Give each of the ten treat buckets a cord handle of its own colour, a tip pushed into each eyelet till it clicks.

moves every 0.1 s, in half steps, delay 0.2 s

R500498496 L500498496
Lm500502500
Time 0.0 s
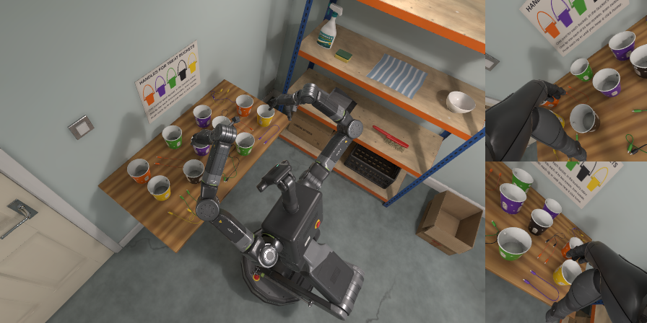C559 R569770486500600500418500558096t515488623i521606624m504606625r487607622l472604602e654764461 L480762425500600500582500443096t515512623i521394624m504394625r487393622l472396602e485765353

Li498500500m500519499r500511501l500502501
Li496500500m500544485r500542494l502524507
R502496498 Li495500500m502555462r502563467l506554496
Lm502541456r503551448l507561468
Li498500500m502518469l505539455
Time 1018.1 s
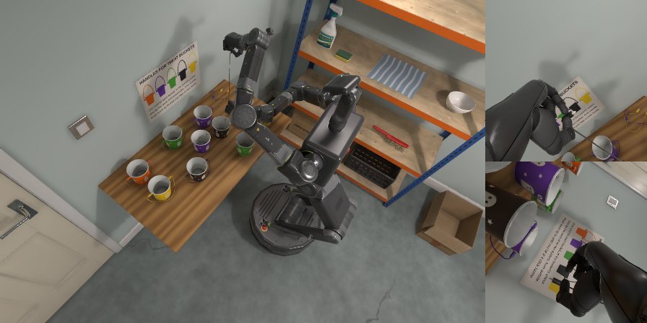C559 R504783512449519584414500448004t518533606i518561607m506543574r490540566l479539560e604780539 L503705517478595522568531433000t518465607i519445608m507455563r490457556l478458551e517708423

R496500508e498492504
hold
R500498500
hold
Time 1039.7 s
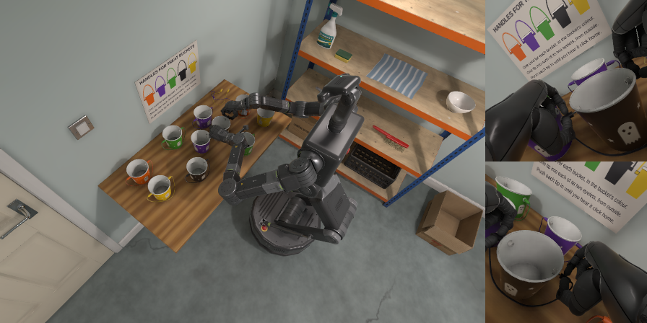C559 R500820518473596492411478539000t519536607i518555609m507545563r490543556l478542551e610802523 L482820486461584536574553457000t518465607i519446608m507455563r490457556l478458551e509785380

hold
hold
R500498498500502500500t501518489i504483488 L504496500500496500500t501492496i501507496
R500498498500504500500t501519488i504482487 L506494502500494500500t501491496
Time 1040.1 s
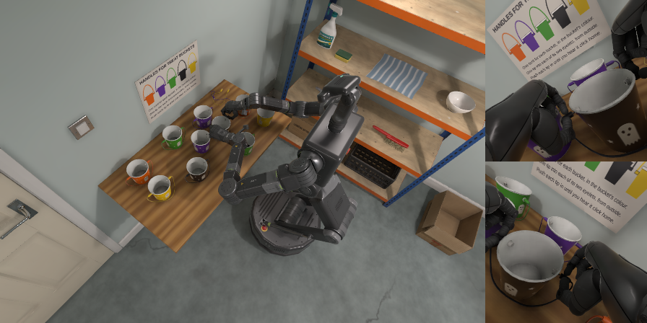C559 R500820518473596492411478539000t519536607i518555609m507545563r490543556l478542551e610802523 L482820487460584536574553458000t518466607i519446608m507455563r490457556l478458551e509785380

R500498494500504500500 L506494504
R498498490 L506496508t501489494i502509494
R496498488 L508498510t501488493i502511493
R496498486 L510498512t502486492i503513492e498498514
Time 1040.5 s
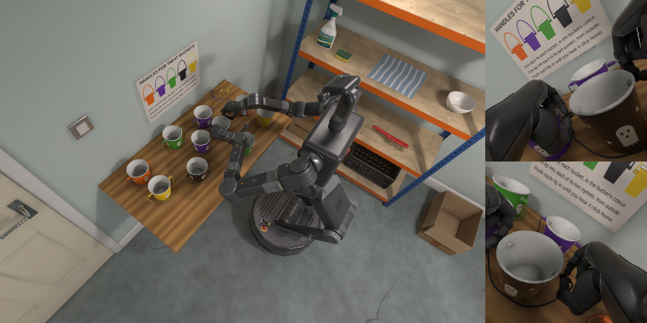C559 R500820518473596492411478541000t519536607i519556609m506545563r490543556l478542551e610803523 L482819487460584535575553460000t517465607i519446608m507455563r490457556l478458551e509785381

R494498484 L510498514t503485491i503514490
R494498482 L510496514t504484491i502516489
L510496512t505483491i504516488
hold
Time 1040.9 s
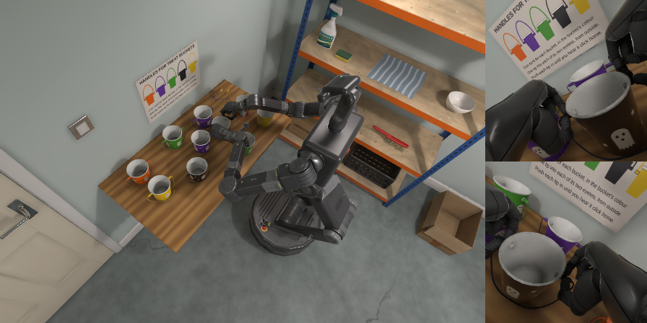C559 R499820516473596493412478541000t517536607i519556609m506545563r490543556l478542551e609803522 L483820489459584535575553460000t516464606i519445608m507455563r490457556l478458551e509785383

R500498490 L508496506
R502498494 L506496502
hold
hold
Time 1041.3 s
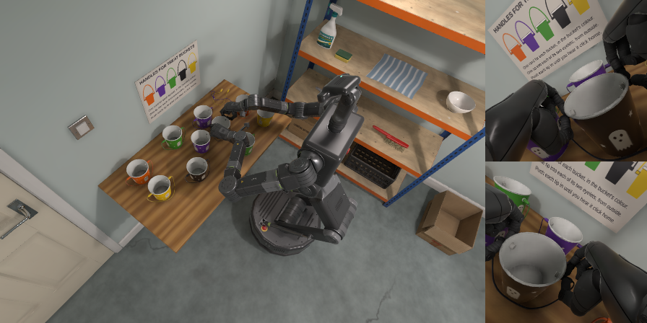C559 R499820516473596492412478541000t516536607i519556609m506545563r490543556l478542551e608803522 L483819489459584535575553460000t516464606i519445608m507455563r490457556l478458551e509785383

hold
hold
R504496496500500500500 L502496500
R506494498500502500500 L502496498
Rt505519488
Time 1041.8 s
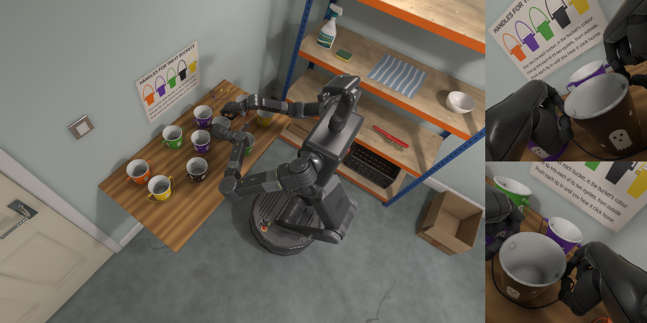C559 R499820516473596492412478541000t516536607i519556609m506545563r490543556l478542551e609803522 L483819489460584535575553460000t516464606i519445608m507455563r490457556l478458551e509785383

L502498498
R500498498 L502498502t504485492i504515489
R500498494 L504498504t503490495i502511492m500500499
R498498492 L506498506t503493497i502509494
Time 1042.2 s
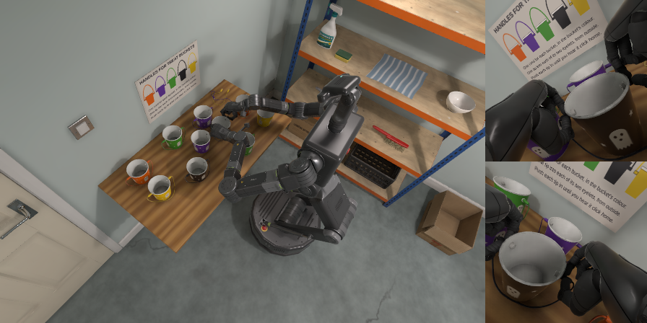C559 R500819516473596493412478542000t517536607i519556609m506545563r490543556l478542551e609803522 L483819488460584535575553459000t517464606i519445608m507455563r490457556l478458551e509785383

R498496490 L508496508t503491495i502511492
R496496488 L510496510t503489494i501513491
Lt503487493i502514490
Lt504485492i503515489m500500501
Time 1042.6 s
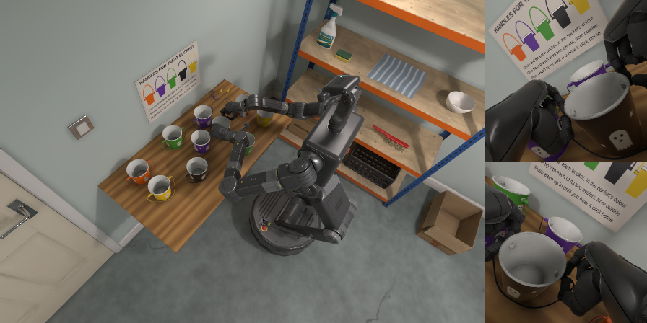C559 R500819516473596493412479542000t517536607i519556609m506545563r490543556l478542551e608803521 L483819489459584535575553460000t517464606i519446608m507455562r490457556l478458551e509786383

Lt504483491i503516488
R502498496 L504498502t503482489i503517488
R504498498 L502498500
Rt505520488i504483488
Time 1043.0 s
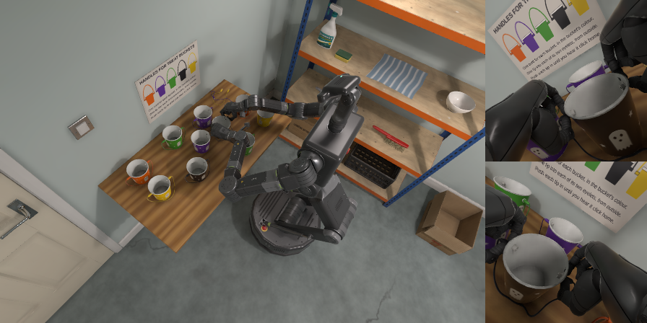C559 R499819515473596493412478542000t518536607i519555609m506545563r490543556l478542551e608803521 L484819489459584535575553460000t517464606i519445608m507455563r490457556l478458551e509786384

hold
hold
Rt500514491i503486492
hold
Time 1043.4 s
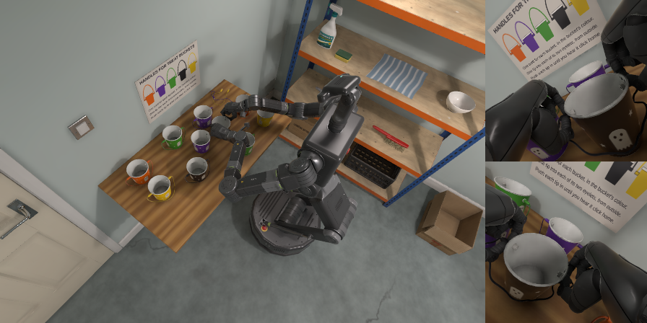C559 R499819515473596493412478542000t520541605i520551606m507545563r490543556l478542551e608803521 L483819489460584535575553460000t517464606i519445608m507455563r490457556l478458551e509786384

hold
Rt500516490i503486491
Ri503485490
hold
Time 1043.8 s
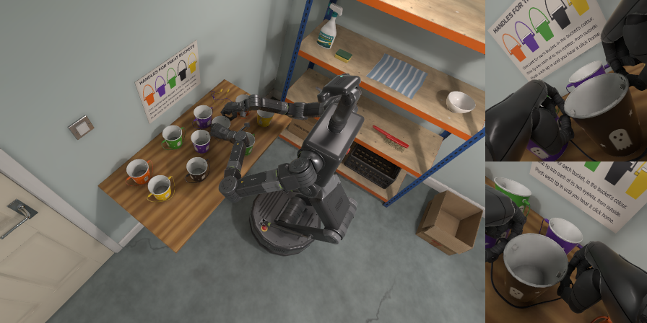C559 R500819515473596493412478542000t520541605i520550606m507545563r490543556l478542551e608803521 L484819489460584535575553460000t517464606i519445608m507455563r490457556l478458551e509786384

hold
Rt500517489
hold
hold
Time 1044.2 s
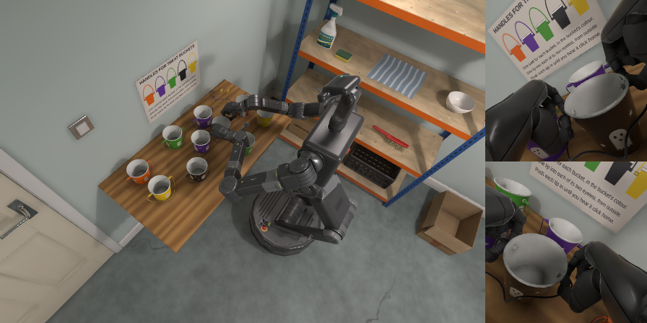C559 R499819515473596493412478542000t520541606i520550607m507545563r490543556l478542551e608803521 L484819489460584535575553460000t517464606i519446608m507455563r490457556l478458551e509786384

hold
hold
hold
hold
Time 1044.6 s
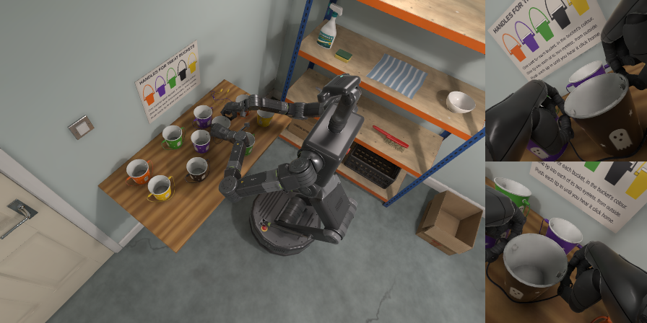C559 R499819515473596493412478542000t520541606i520550607m507545563r490543556l478542551e608803521 L484819489460584535575553460000t517464606i519446608m507455563r490457556l478458551e509786384

hold
Rt499512491i502489492m500499501r500500501l501499501
Rt498502497i500501497m500498506r500497503l501498503
Rt497492500i498511500m500499509r500498506l500499505
Rt498489502i498512501m500499508r500498508l500499504
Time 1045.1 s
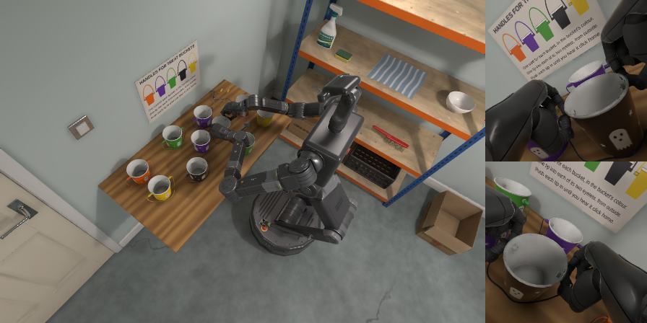C559 R499819515473596493412478542000t520541606i520550607m507545563r490543556l478542551e608803521 L484819489460584535575553460000t517464606i519446608m507455563r490457556l478458551e509786384

Rt499490503i499510502r500500507 Lt503486492i503515490
Rt500495501i499506502m500500502l500500502 Lt502490495i502511494m500500499
Rm500500502l500500502 Lt502492496i502509495
Rt500500499 Li502509495
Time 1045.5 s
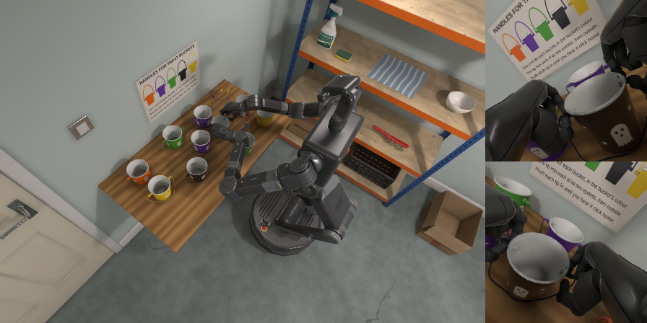C559 R499819515473596493412478542007t518531607i518563607m507543573r490540565l478540556e608803521 L484819489460584535575553460000t517464606i519446608m507455563r490457556l478458551e509786384

R502498502i500501500
R504496504l501500501 Lt501490495i500510493m500500501
R504496508i500500499 Lt501491496i500509494
R506496508i500499500
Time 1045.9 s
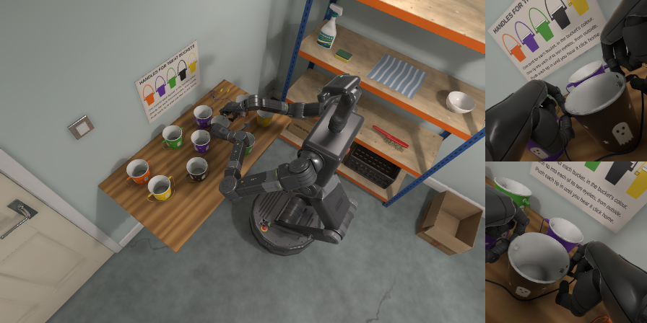C559 R499819515473596493412478542008t518531606i517565608m507543574r490540566l478540558e608803521 L484819489460584535575553460000t517464606i520446609m507455562r490457556l478458551e509786384

R506496508i500498500l500499501
R506496506e506494510
R504496504e504494510
L502498498
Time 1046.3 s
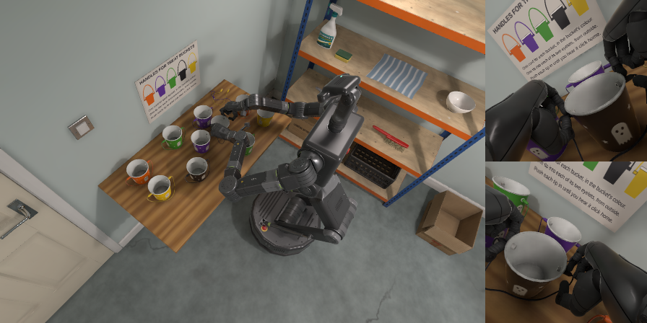C559 R500819517473596493412478542008t518531606i518564608m507543574r490540566l479540559e609803522 L484819489460584535575553459000t517464606i519446609m507455563r490457556l478458551e509786384

L502498498
hold
hold
hold
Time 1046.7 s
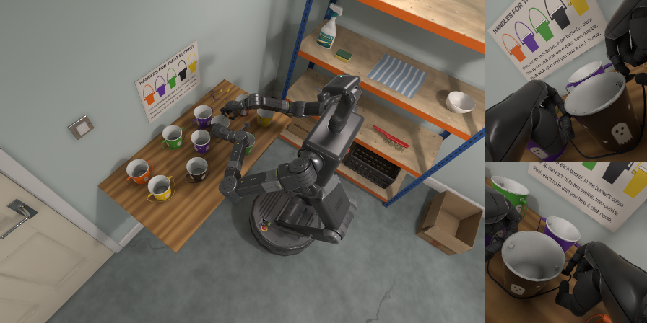C559 R500819517473596493412478542007t518531606i518563608m507543574r490540566l479539560e609802523 L484819489460584535575553459000t517464606i519446609m507455563r490457556l478458551e509786384

hold
hold
hold
hold
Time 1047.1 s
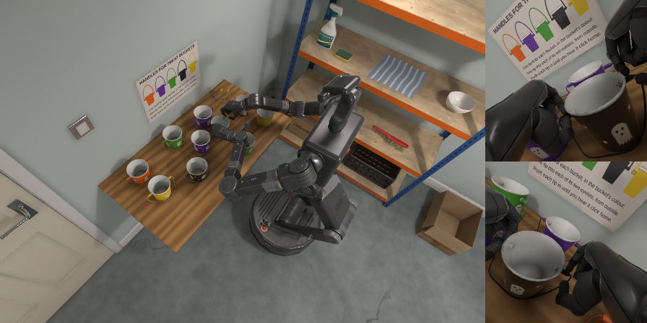C559 R500819517473596493412478542007t518531606i518563608m507543574r490540566l479539560e609802523 L484819489460584535575553459000t517464606i519446609m507455563r490457556l478458551e509786384

hold
hold
hold
hold
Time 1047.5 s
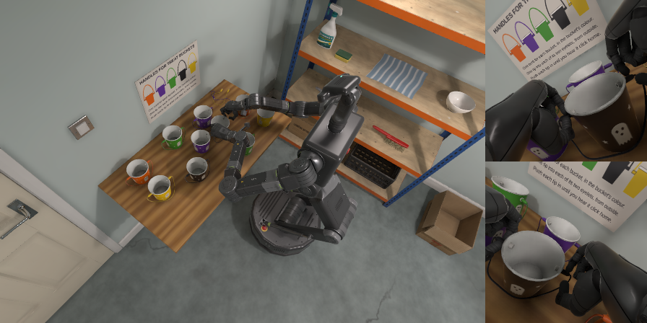C559 R500819517473596493412478542007t518531606i518563608m507543574r490540566l479539560e609802523 L484819489460584535575553459000t517464606i519446609m507455563r490457556l478458551e509786384

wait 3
Rt500497500i500502500 Lt500495497i501505497
Lt500499500i500501500
Lt500501500i500499500
Lt500502500i500498500
Lt500503500i500498499
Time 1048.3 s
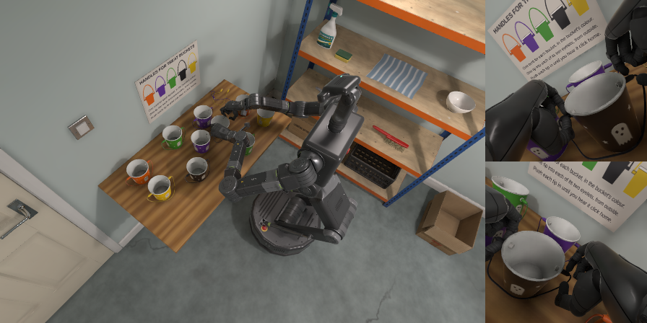C559 R500819517473596493412478542010t518528606i518565608m507543574r490540566l479539560e609802523 L484819489460584535575553460000t517465607i519445609m507455563r490457556l478458551e509786384

Lt500503500i500497500
Lt500507500i499491499m500501504r500501502l500501501
Li499491499m500501506r500502506l501502505
Lt500503500i499494499m500500506r500501504l500501504
Lm500500506r500503504l500501503
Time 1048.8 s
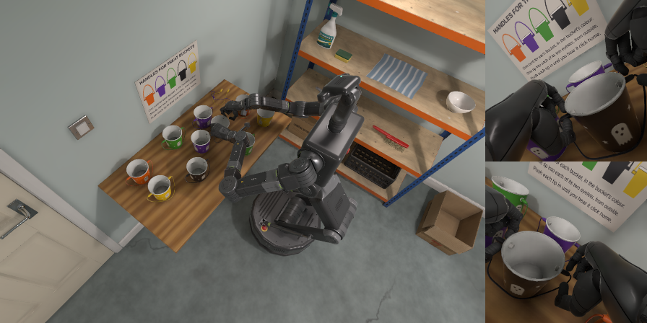C559 R500819517473596493412478542011t518528606i518565608m507543574r490540566l479539560e609802523 L484819489460584535575553459007t517469607i518440609m507455564r490457556l478459551e509786384

Lm500501505r500502504l500500502
hold
L502496500m499501502l500500502
R502496500 L500494498r500500502l500500502
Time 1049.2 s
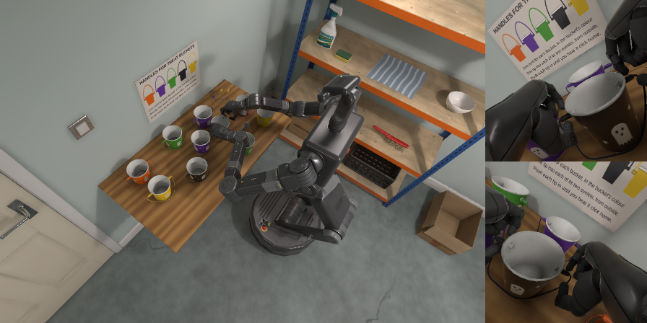C559 R500819517473596493412478542011t518528606i518565608m507543574r490540566l479539560e609802523 L484819489460584535575553459012t517472607i517434608m507456573r490461563l478460556e509786384

R504492502 L500484496
R504486502 L500472496r500499501l500500502
R504480504 L496458494500498500500r500499501l501501502
R502472504 L488444488500494498500e484472496
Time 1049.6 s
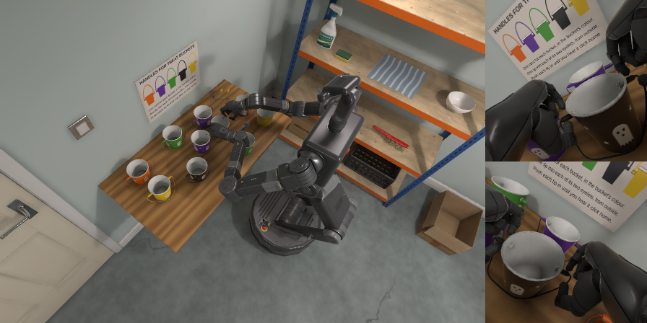C559 R501818517473596493412478542011t518528606i518565608m507543574r490540566l479539560e610802524 L484818489460584535575553459012t517472607i517434608m506457574r490461565l478460558e509785383

R504462504 L478440478500490494500e482466494
R508454504 L465444471498482490500e482466494
R516452506500498500500 L453454463498476484500
R528454508502496500500 L443462457498470482500
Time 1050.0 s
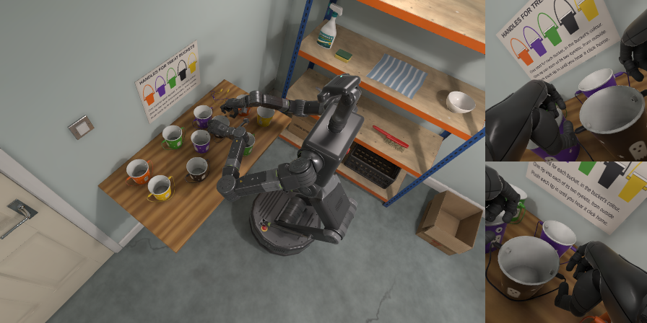C559 R501814518473596493412478542011t518528606i518565608m507543574r490540566l479539560e609801525 L481809487460585534577552462012t517472607i517434608m506457574r490460566l479461560e506781382

R540456509506492500500 L437468451498466480500
R550462513508492500500 L437472451496466480500
R558468515508490500500 L435474451496466480500e490472502
R562470515506490500500 L433478451496466480500e490472504
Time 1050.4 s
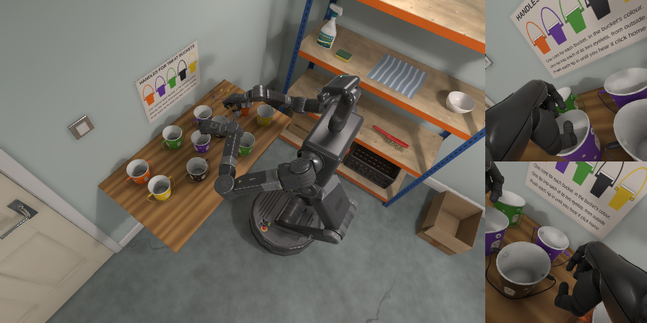C559 R506805520473596494411478539011t518528606i518565608m507543574r490540566l479539560e610798529 L470802478465590526588541477012t517472607i517434608m506457574r490460566l479461560e504776381

R564472515506490498500 L433484449498466480500e490474506
R564472515508490498500 L433494449498466478500
R564470515508488498500 L433502449498464480500
R562470513508488500500 L435510449496466480500
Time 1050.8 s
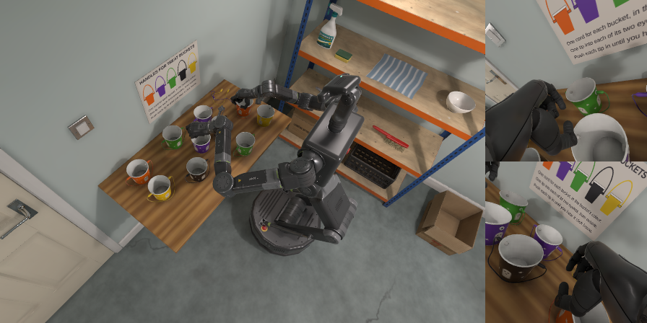C559 R517799523473596497409476532011t518528606i518565608m507543574r490540566l479539560e619796535 L457798468473595516596528498012t517472607i517434608m506457574r490460566l479461560e502771381

R564472515508490500500 L433514449496466480500
R562472515508490498500 L435514449498466480500
R560472515508490498500 L437514451498466482500
R554474513506490500500 L443514455498470484500
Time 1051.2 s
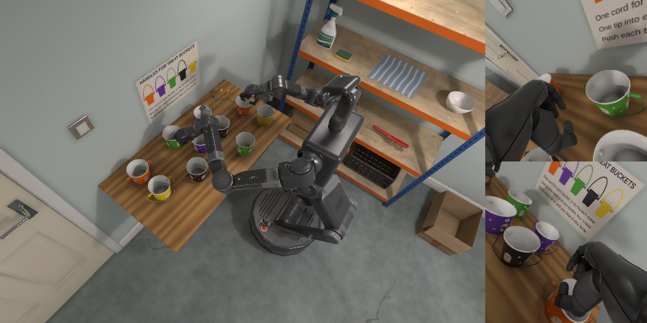C559 R530793526474596501406474524011t518528606i518565608m507543574r490540566l479539560e630793540 L444800458485598509597513521012t517472607i517434608m506457574r490460566l479461560e501769384

R544480509504492500500 L453510465498476486500
R532486505504494498500 L470506475498484490500
R520490504 L482502484498490494500
hold
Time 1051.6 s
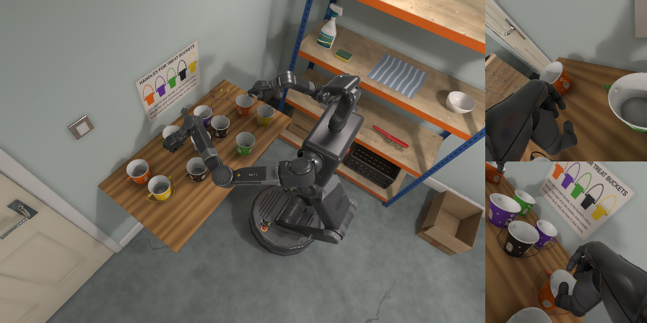C559 R540789529474596503405474517011t518528606i518565608m507543574r490540566l479539560e640789544 L433803449495600505592502540012t517472607i517434608m506457574r490460566l479461560e501766390

hold
hold
hold
hold
L500500498
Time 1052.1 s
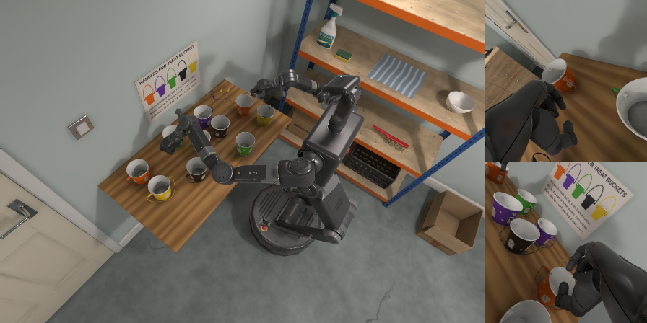C559 R543788529475597504405475515011t518528606i518565608m507543574r490540566l479539560e642788545 L431804447498600504590500544012t517472607i517434608m506457574r490460566l479461560e501765392

hold
hold
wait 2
B500500495
B501500486
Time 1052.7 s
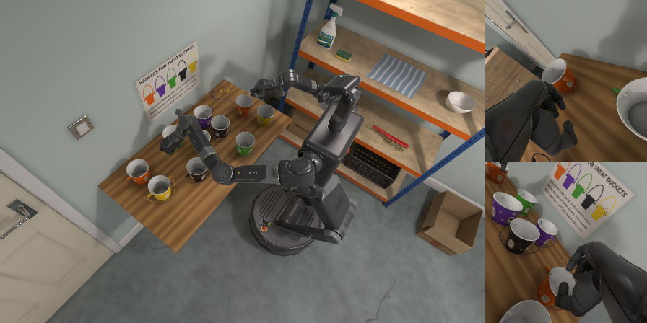C559 R543788529475597504405475515011t518528606i518565608m507543574r490540566l479539560e642788545 L430804447498600504590500544012t517472607i517434608m506457574r490460566l479461560e501765392

B503501475
B504502465
L500498500 B505502455
B506502446
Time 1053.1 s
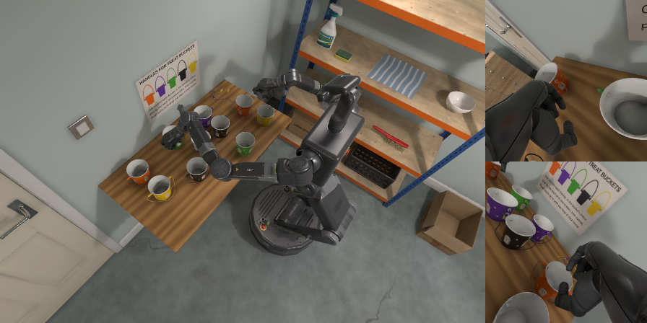C559 R547788533475597506405474520011t518528606i518565608m507543574r490540566l479539560e646788544 L431804457498600505592500539012t517472607i517434608m506457574r490460566l479461560e499765397

B507502438
B507502431
B507502427
B508502424
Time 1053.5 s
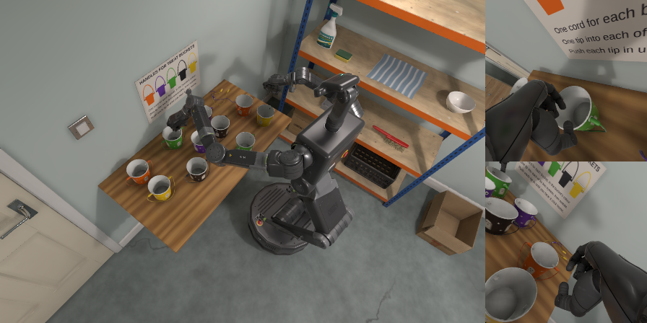C559 R564788544476597510410475536011t518528606i518565608m507543574r490540566l479539560e661788539 L436804489499600505597500523012t517472607i517434608m506457574r490460566l479461560e493765416

B509503422
B509503420
B508503422
B508502425
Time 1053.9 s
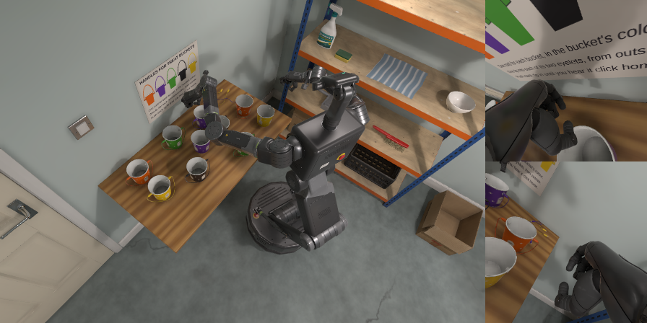C559 R592788555480597515423475559011t518528606i518565608m507543574r490540566l479539560e687788522 L454804535500600505600500497012t517472607i517434608m506457574r490460566l479461560e491765454

B508502428
B507502433
B506502441
B505502448
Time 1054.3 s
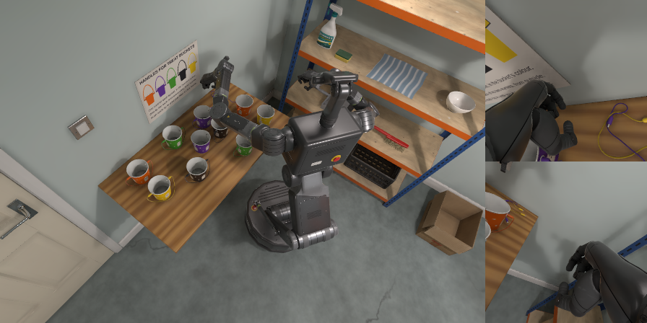C559 R614788558483597519436474572011t518528606i518565608m507543574r490540566l479539560e700788510 L475804565501600505597500477012t517472607i517434608m506457574r490460566l479461560e494765475

B504502458
B503501468
B502501478
B501501489
